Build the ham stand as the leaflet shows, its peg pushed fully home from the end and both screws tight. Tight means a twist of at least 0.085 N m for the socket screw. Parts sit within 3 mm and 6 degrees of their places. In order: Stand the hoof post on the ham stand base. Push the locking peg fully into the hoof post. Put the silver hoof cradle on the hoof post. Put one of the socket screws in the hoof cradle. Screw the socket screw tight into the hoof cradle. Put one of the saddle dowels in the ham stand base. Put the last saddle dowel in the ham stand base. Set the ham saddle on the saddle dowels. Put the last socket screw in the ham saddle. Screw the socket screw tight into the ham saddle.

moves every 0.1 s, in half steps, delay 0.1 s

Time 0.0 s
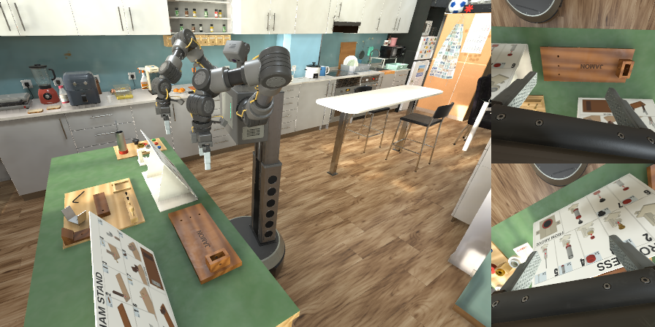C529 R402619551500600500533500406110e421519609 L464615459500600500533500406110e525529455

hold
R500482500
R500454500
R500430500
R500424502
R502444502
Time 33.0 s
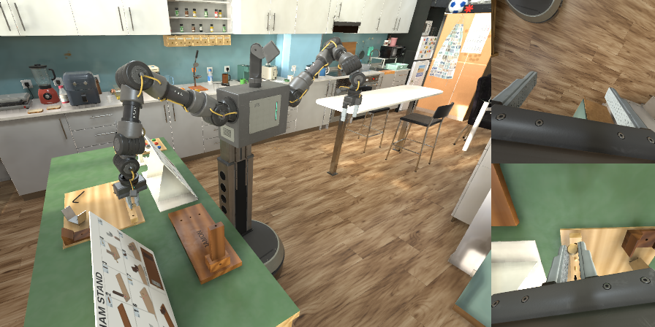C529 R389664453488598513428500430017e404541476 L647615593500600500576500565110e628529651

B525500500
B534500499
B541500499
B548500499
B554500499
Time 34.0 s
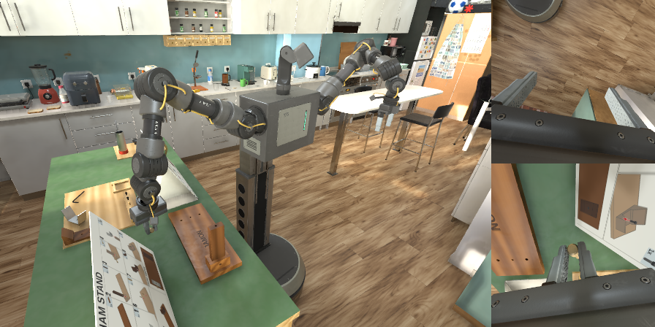C529 R421665414488598513428500431017e435541440 L681615553500600500576500565110e660529614

B571500498
B569500498
B568500499
B563500499
B558500499
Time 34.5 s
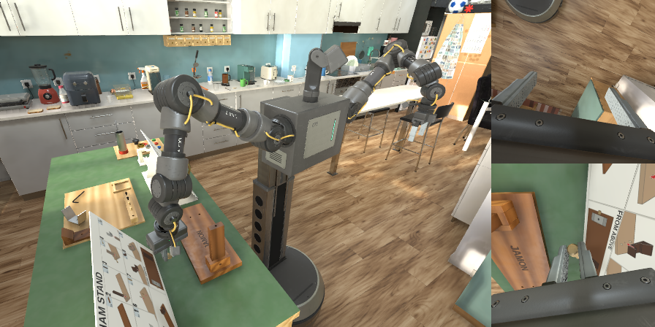C529 R445665386488598513427500431017e459541412 L705615523500600500577500564110e685529584

B554500499
B548500499
B541500499
B532500499
B524500499
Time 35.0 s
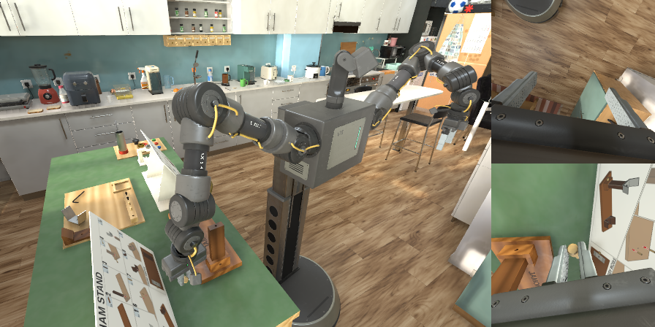C529 R461665366488598513427500432017e476541391 L722615502500600500577500564110e703529562

B516500499
B507500500
hold
hold
hold
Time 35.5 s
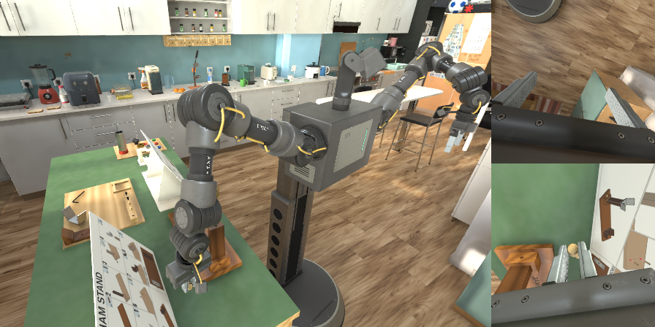C529 R464665362488598513427500432017e481541385 L725615498500600500577500564110e708529556

hold
hold
R519506492512504510500
R539514491524508520500
R555524500534514528500
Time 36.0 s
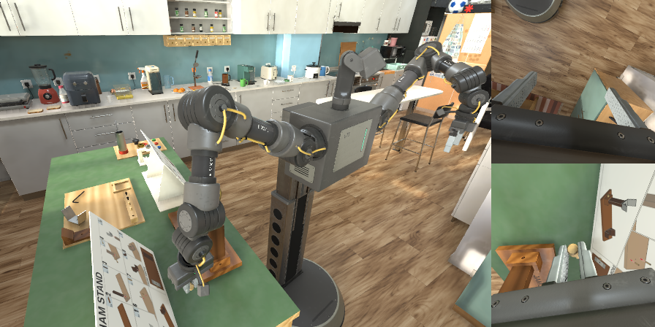C529 R467665362484597518426500433017e482542384 L725615499500600500577500564110e708529557

R562532515536516532500
R566542539536516530500
R568548557535516526500
R565552567530514521500e532596441
R564554571526512518500e532594451
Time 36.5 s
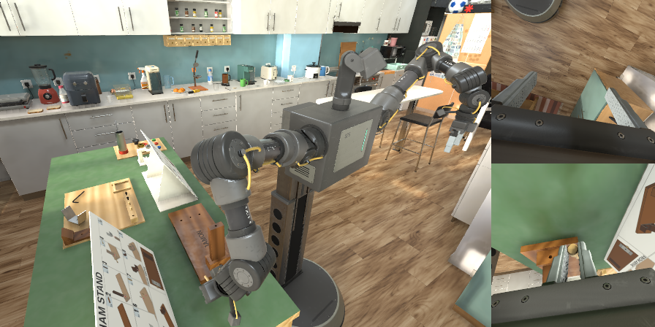C529 R482675369467581548418500443017e491561364 L725615498500600500577500564110e708529557

R554546559518508511500e530574464
R541536545514506508500e524554475
R525520526509504502500e519528484
R510510512
hold
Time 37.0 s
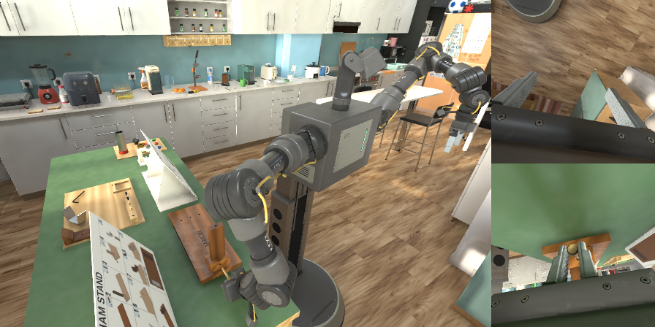C529 R493684381463570561415500448017e498578355 L725615498500600500577500564110e708529557

hold
hold
hold
hold
R498500502
hold
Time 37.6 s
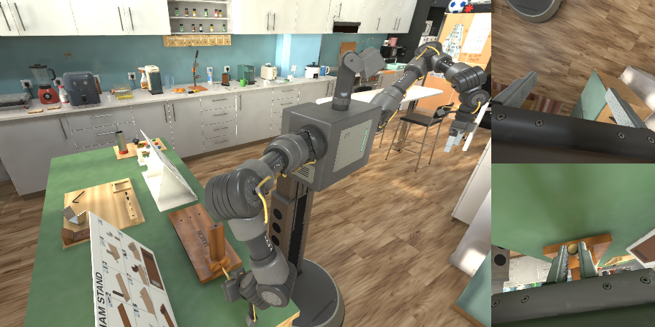C529 R493684381464571561414500448017e498578355 L725615498500600500577500564110e708529557

hold
hold
hold
R498498502
R495498507
R494498509
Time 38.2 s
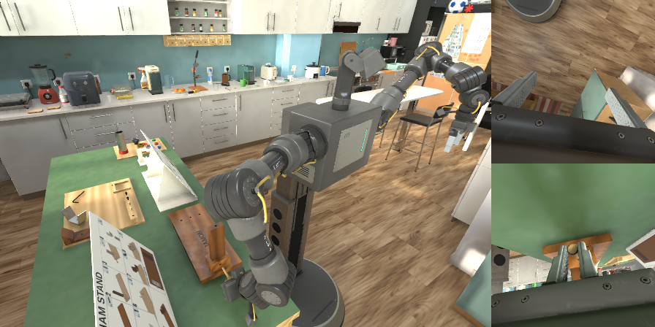C529 R492684382464571561414500448017e498578355 L725615498500600500577500564110e708529557

R492500512
R492500512
R494500509
R496500509
R495500507
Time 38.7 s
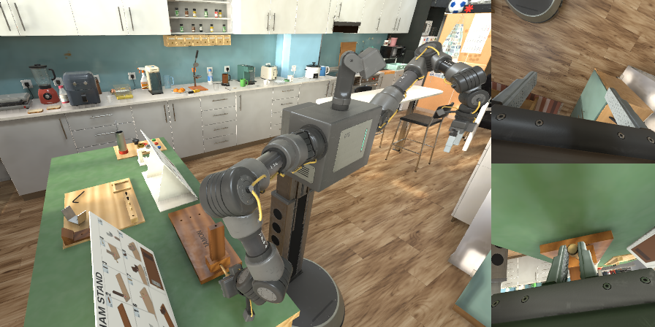C529 R491684384464571561414500448017e495578356 L725615498500600500577500564110e708529557

R497500507
R497498505
hold
R498500502
R499500504
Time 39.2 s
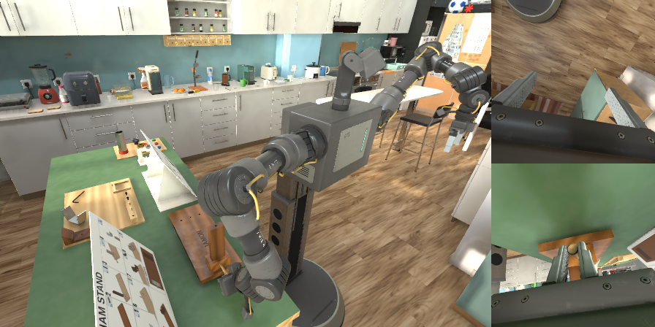C529 R490684385464571561414500448017e494578357 L725615498500600500577500564110e708529557

R496500509
R494500509
R492500512
R494500509
R494500511
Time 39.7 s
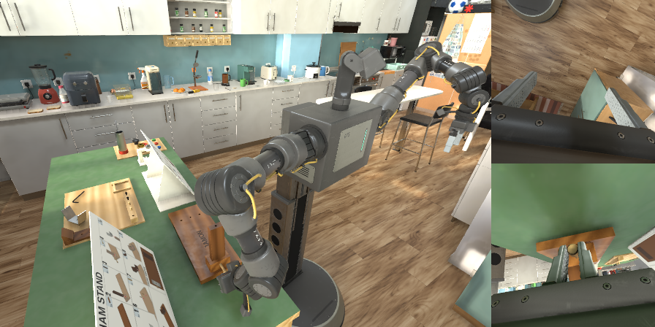C529 R488684388464571561414500448017e493578358 L725615498500600500577500564110e708529557

R494500511
R494500511
R494500509
R494500511
R494500511
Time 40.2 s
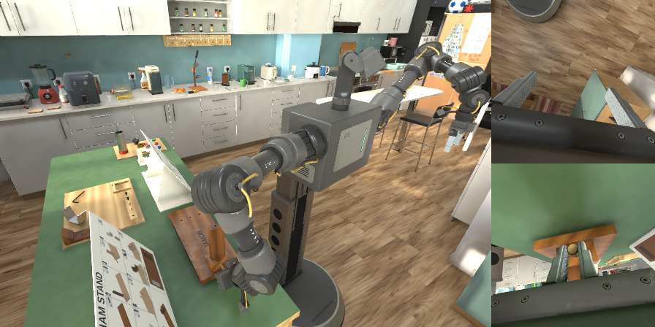C529 R487684390464571561414500448017e490578360 L725615498500600500577500564110e708529557

R494498511
R492498512
R494500511
R494500511
R494500509
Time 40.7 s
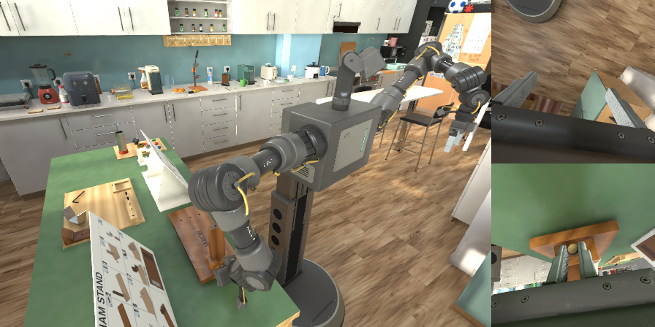C529 R485684393464571561414500448017e489578361 L725615498500600500577500564110e708529557

R494500509
R494500511
R494500511
R495500507
R497500505
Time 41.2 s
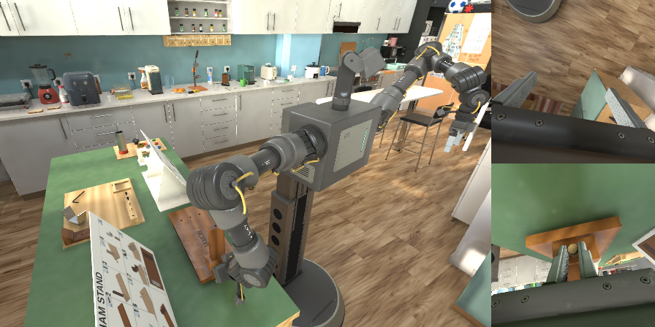C529 R484684395464571561414500448017e487578362 L725615498500600500577500564110e708529557

R497500505
R495500507
R500500500
hold
hold
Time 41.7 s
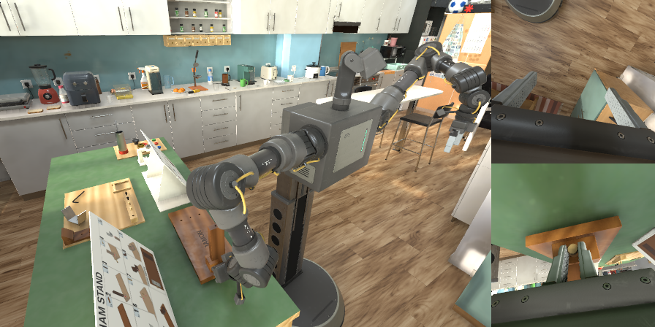C529 R484684395464571561414500448017e487578362 L725615498500600500577500564110e708529557

hold
hold
hold
R498498500500500500513
hold
hold
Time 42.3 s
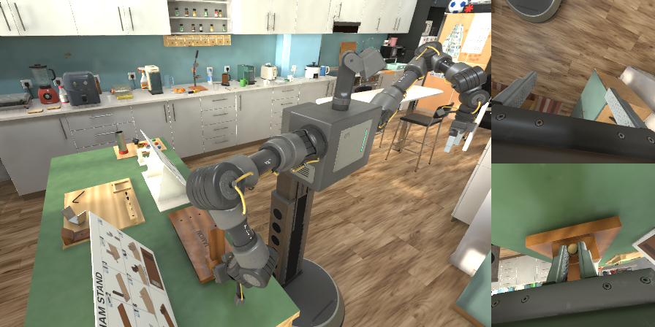C529 R484684395464571561414500448017e487578362 L725615498500600500577500564110e708529557

R500500502
hold
hold
R504492491
R514472475
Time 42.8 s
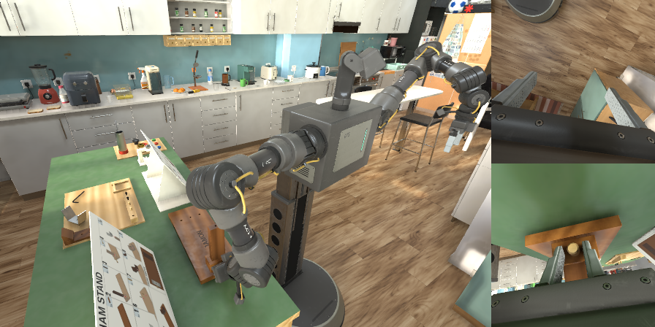C529 R484683396464571561414500448030e487578362 L725615498500600500577500564110e708529557

R514450457498500500528
R501430441496496499500
R481420430491492496500
R461412422488488492500
R447414420486486490500
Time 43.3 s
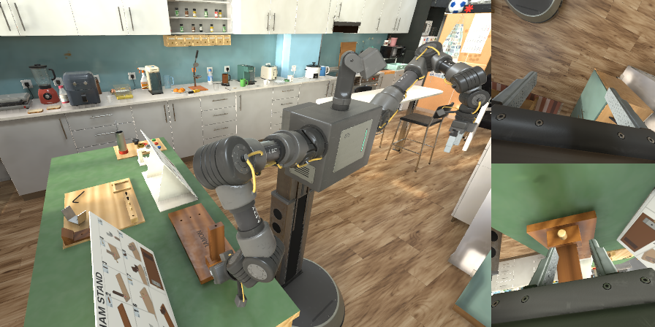C529 R483668382463574556416500445057e492563362 L726615498500600500577500564110e708529557

R437422424486484490500
R433432427484482489500
R431446434483480487500
R433460445483482487500
R441474458486484488500
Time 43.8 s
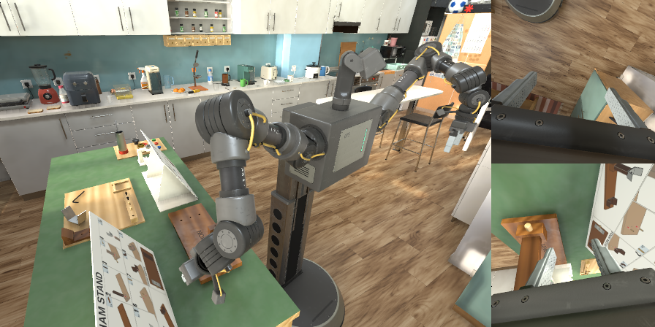C529 R467651364464584540425500433058e493542372 L725615498500600500577500564110e708529557

R458484471490488492500
R479492484495494495500
R495498493498498498500
hold
R500500502
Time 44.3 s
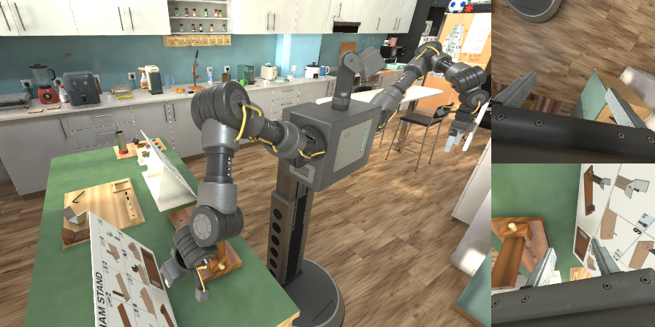C529 R460648359467589533430500429058e491539377 L725615498500600500577500564110e708529557

hold
B496500500
R500500500 B489500500
B481500500
B472500501
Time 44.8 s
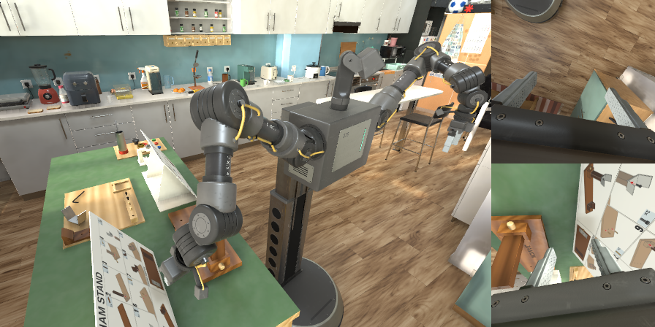C529 R459648361467588533430500429058e489539379 L724615500500600500577500564110e706529558

B464500501
B457500501
B450500501
B445500501
B440500500
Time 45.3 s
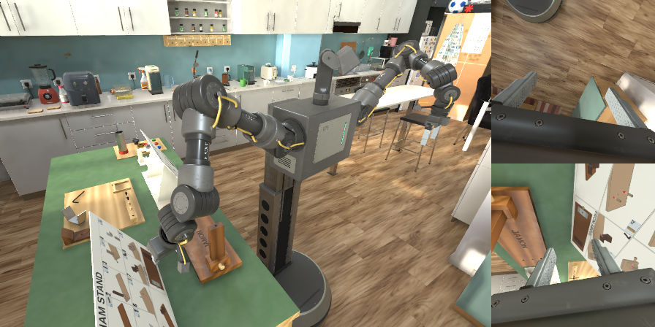C529 R444648378467588533430500428058e476539394 L709615518500600500577500564110e693529574

B436500500
B433500500
B431500501
B429500501
B429500501
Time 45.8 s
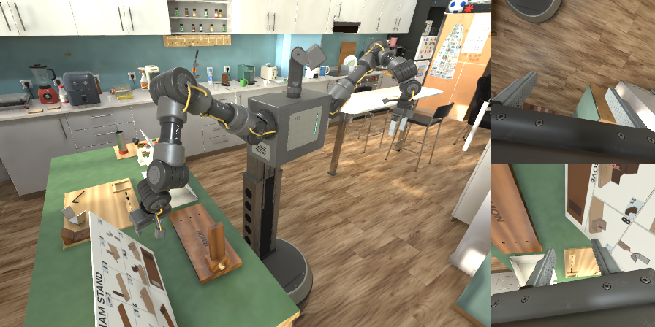C529 R421648406467588532430500428058e454539421 L686615546500600500577500564110e670529601

B431500500
B433500500
B436500500
B441500501
B447500501
